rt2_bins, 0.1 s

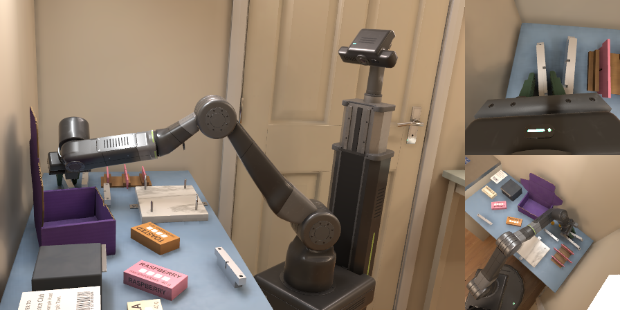R 537 -552 23, -19 -61 -76, -96 29 0, 30. Base. Camera 1125 685 487, -69 -67 -26, -71 70 7

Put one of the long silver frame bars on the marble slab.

0 128 128 128 128 128 128 254 128 128 128
